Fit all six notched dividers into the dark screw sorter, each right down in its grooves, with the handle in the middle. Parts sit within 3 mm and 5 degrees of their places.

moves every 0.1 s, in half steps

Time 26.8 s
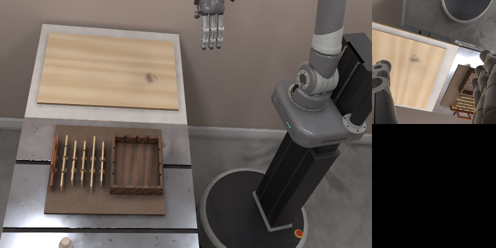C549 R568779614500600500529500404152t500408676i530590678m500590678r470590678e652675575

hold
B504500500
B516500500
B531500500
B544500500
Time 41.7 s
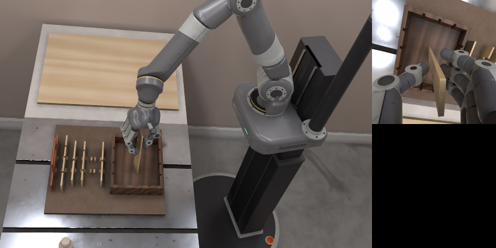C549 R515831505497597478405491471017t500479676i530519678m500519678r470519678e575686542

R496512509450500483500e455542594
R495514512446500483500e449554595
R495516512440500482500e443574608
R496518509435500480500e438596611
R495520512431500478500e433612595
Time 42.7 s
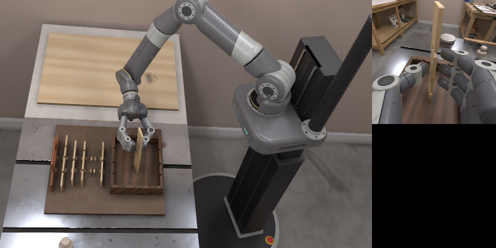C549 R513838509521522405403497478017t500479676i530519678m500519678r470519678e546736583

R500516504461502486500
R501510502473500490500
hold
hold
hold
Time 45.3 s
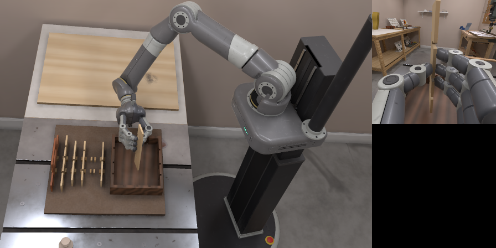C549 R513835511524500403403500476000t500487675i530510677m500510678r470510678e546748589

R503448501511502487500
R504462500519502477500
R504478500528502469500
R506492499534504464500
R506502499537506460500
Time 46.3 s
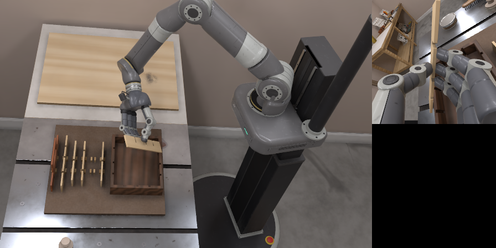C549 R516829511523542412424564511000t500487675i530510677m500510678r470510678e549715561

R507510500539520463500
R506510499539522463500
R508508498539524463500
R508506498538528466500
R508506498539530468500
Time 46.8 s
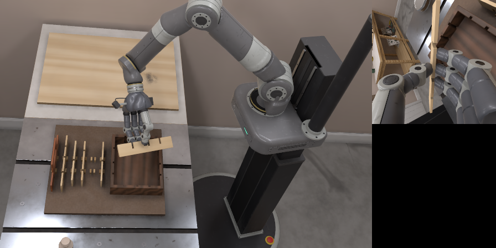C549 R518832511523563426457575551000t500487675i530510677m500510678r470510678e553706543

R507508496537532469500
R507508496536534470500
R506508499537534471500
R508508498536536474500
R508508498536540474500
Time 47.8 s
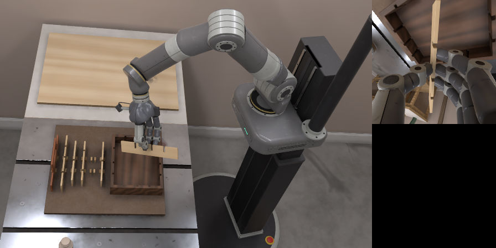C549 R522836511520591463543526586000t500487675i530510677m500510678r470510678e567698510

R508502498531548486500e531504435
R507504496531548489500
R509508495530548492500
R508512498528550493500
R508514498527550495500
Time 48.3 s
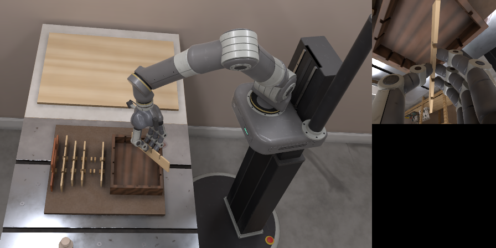C549 R524838510516597481580498560000t500487675i530510677m500510678r470510678e575701493

R508516498528550497500
R508518498527550498500
R508522498523548500500
R506522499520540502500
R504520500515530503500
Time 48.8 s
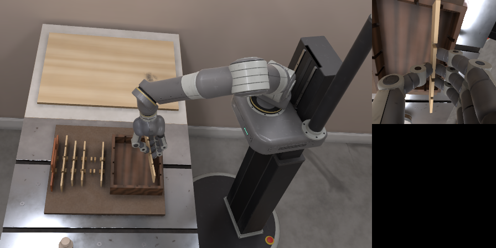C549 R526843510513599496597489520000t500487675i530510677m500510678r470510678e583710477

R502516499510518501500
R502512499504508500500
hold
hold
hold
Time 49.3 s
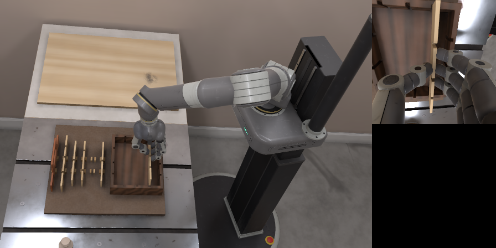C549 R526846510512599501599488507000t500487675i530510677m500510678r470510678e584713473

R500502500
R500506500
R500510500
R500510500
R500510500
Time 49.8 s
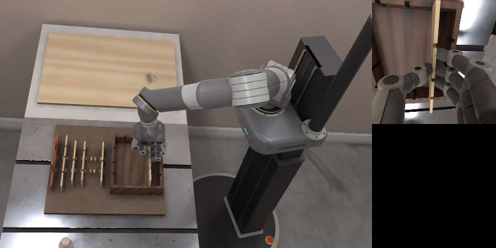C549 R526848510512599500599488507000t500487675i530510677m500510678r470510678e583714472

R500510500
R500510500
R500510500
R500510500
R500510500
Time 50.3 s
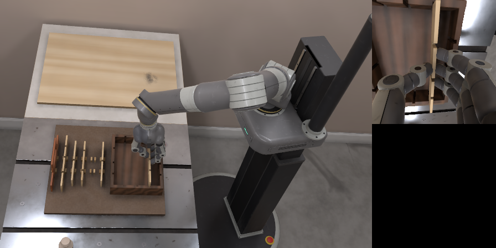C549 R526851510512599501599488507000t500487675i530510677m500510678r470510678e582716472

R500510500
R500510500
R500510500
R500508500
R500508500
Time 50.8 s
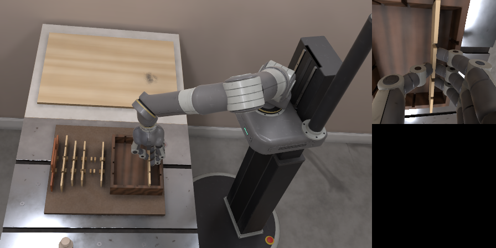C549 R526854510512599501599488507000t500487675i530510677m500510678r470510678e580718471

R500510500
R500510500
R500510500
R500510500
R501510502
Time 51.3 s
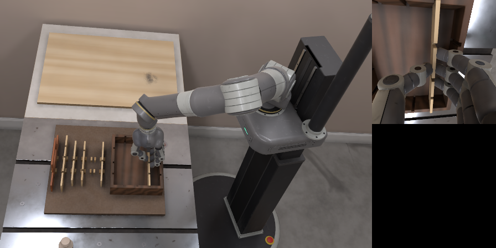C549 R526857510512599500599488507000t500487675i530510678m500510678r470510678e579720471

R500510500
R500510500503500501500
R498506501
R500502500500500500500
R500500500t500522488r500487494
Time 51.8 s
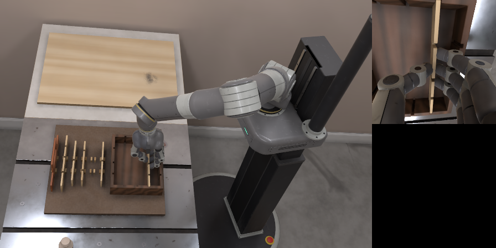C549 R526858510512599501599488507000t500487675i530510678m500510678r470510678e578722470

hold
hold
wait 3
R504500502
R508500502
R514500501
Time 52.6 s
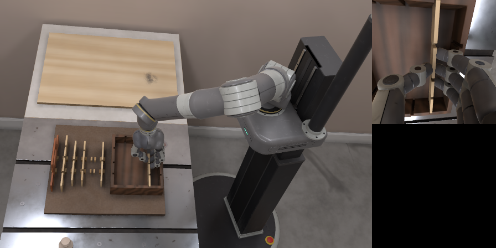C549 R527858510512599501599488507000t500487675i530510677m500510678r470510677e579721470

R519498500
R517498501
R510500501t500517492i500490496m500490496r500490496
R504500500t500506498i500497499m500497499r500497499
Rt500499500i500501500m500501500r500501500
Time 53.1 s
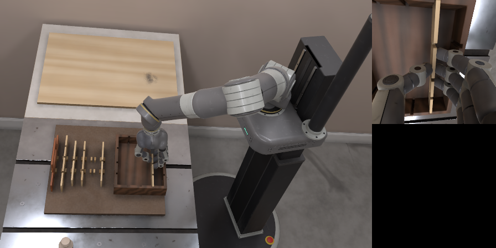C549 R530858510512599501599488507001t500486675i530510678m500510678r470510678e580720470

Rt500498500i500502500m500502500r500502500
Rt500498500i500503500m500503500r500503500
hold
Rt500499499
hold
hold
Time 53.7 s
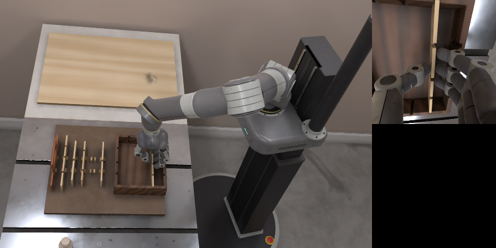C549 R530858510512599501599488507007t500482675i530514678m500513678r470513678e580720470

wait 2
R500496500
R500492500
R501484502
R497478502
R486474504i500501500m500501500r500501500
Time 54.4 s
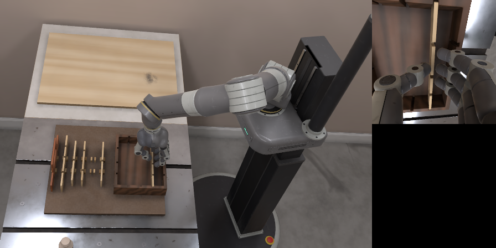C549 R530855510511599501599488507007t500482675i530514678m500513678r470513678e582718470

R470474504t500501501i500502500m500502500r500502500
R447478508t500500501m500503500r500503500
R428484512500500500500m500502500
R410494513i500501500
R398498516t500499500
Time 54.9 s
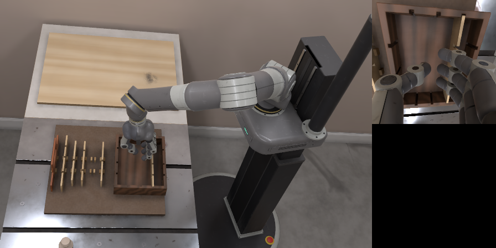C549 R516850512512599501599488507010t500482676i530515678m500516678r470516678e574721474

R394500516499500503500
R394500516
R395500515
R395500515
R394500516
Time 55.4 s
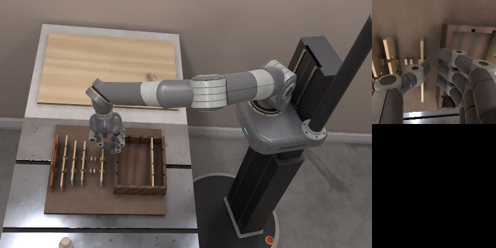C549 R484850517511599501599489507011t500482676i530516678m500516678r470516678e557733483

R394498516
R398498516498500504500
R400498515
R406502514
R415508513
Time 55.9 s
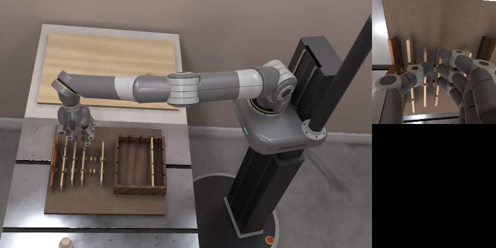C549 R456849521511599501599489507011t500482676i530516678m500516678r470516678e540750500

R436514510
R456518505
R478516502
R491514501
hold
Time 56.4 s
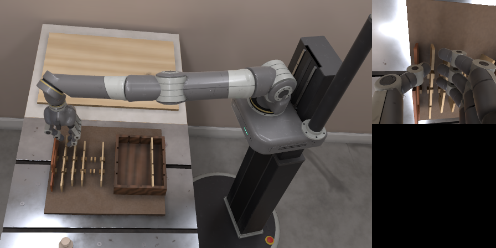C549 R446854522511599501599489507011t500482676i530516678m500516678r470516678e534762512

R499502498499500503500
hold
hold
R500502500
R503508501
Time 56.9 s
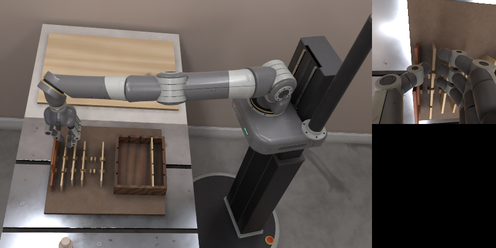C549 R446854522509600500599491507011t500482676i530516678m500516678r470516678e535761511

R503516501
R502520499
R500520500
R500518500t500504500i500496500m500496500r500496500
R500514500i500495500m500495500
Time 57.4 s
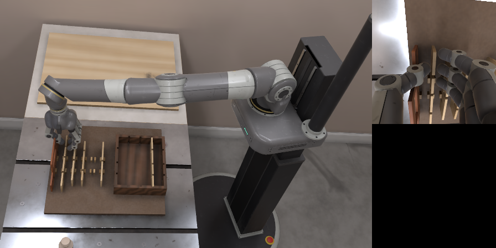C549 R446859522509600500599491507010t500482676i530515678m500515678r470516678e534764511

R500510500t500504500r500495500
Rt500504500i500495500m500495500r500495500
Rt500499500i500499500m500499500r500495500
Rt500501500r500499500
R501502502t500505498i500498499m500498499r500499499
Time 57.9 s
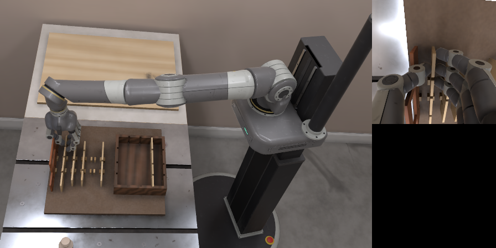C549 R446860522509600500599491507004t500484676i530511678m500511678r470511679e534765511

R499502510t500509496i500496498m500496498r500498498
R498500524t500510496i500495498m500495498r500496498
R498500543r500495498
R496500560m500495498
R496500568
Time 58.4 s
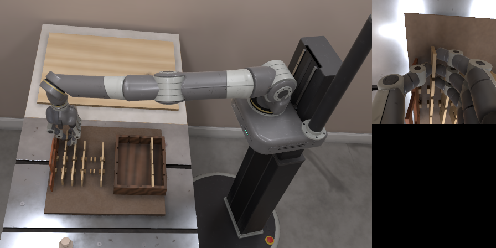C549 R446860531509600501599491507001t500486675i530511678m500511678r470511678e533765516

R495500563
R496500549
R498500532t500507498i500496499m500496499r500497499
Rt500502500i500499500m500499500r500499500
R500498504t500499500i500501500m500501500r500501500
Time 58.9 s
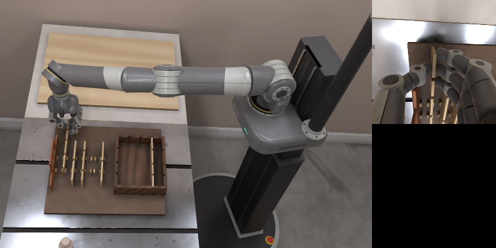C549 R445860542509600500599491507002t500486676i530511678m500511678r470511678e531765523

Rt500498500i500502500m500502500r500502500
R500500500t500497500i500503500m500503500r500503500
hold
Ri500503500m500503500r500503500
hold
hold
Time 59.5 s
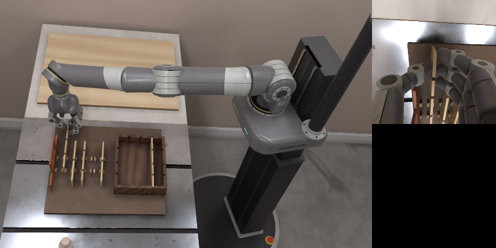C549 R445860542509600500599491507010t500482676i530516678m500516678r470516678e531765523

hold
R500498500
R501492497t500499500
R501488490
R503486466
R505488441
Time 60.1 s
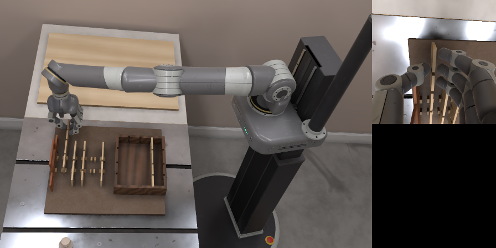C549 R445858539509600500599491507010t500482676i530516678m500516678r470516678e532763520

R505494423
R506502420
R503508442
R502508471
R501506490
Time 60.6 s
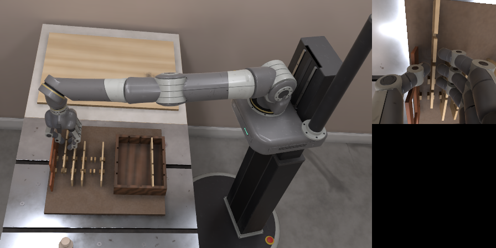C549 R446859523509600501599491507011t500482676i530516678m500516678r470516678e534763512

hold
hold
hold
R501502502
R501506502t500505500i500495500m500495500r500496500
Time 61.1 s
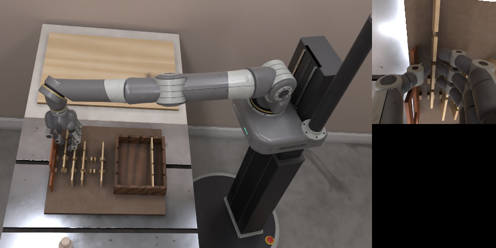C549 R446859522509600500599491507011t500482676i530516678m500516678r470516678e534763511

R500506500m500494500r500495500
R500506500t500505500i500494500r500495500
R500504500t500505500i500494500m500494500r500495500
Rt500500499i500499500m500499500r500494500
Rt500510496i500495498m500494498r500495498
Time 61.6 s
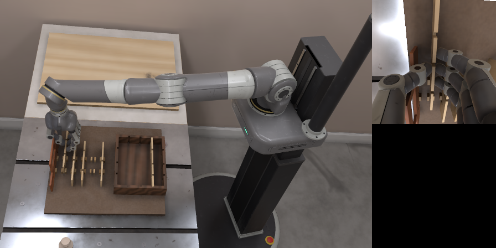C549 R446860522509600500599491507002t500485677i530511679m500511679r470511679e534764512

Rt500519491i500490495m500490495r500492496
Rt500527486i500487493m500486493r500488493
Ri500487494r500488494
Ri500487494m500486494r500487494
hold
R500498500
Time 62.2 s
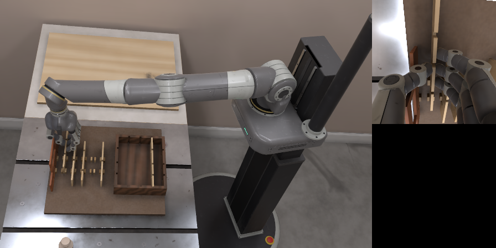C549 R446860522509600500599491507000t500487675i530510678m500510678r470510678e534764512

R500494500
R500488500
R500474500
R501460502e508482486
R504448500500496500500e509470483
